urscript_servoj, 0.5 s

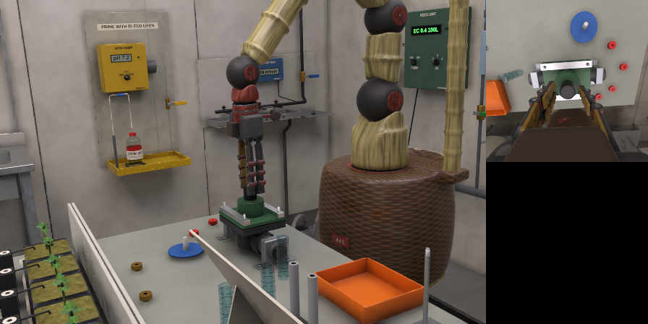R joints 11 -5 34 111 -1 40 2, 446 -82 177, -2 -1 -100, -21 -98 1, 51. Torso joints 269. Camera 1183 867 513, -59 -78 -23, -79 61 -5
servoj([0.1934, -0.0819, 0.6002, 1.9293, -0.0127, 0.7054, 0.0300])
rq_move(156)
set_torso([0.269])

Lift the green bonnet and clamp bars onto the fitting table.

servoj([0.2022, -0.0701, 0.6176, 1.9319, 0.0094, 0.6668, -0.0018])
rq_move(208)
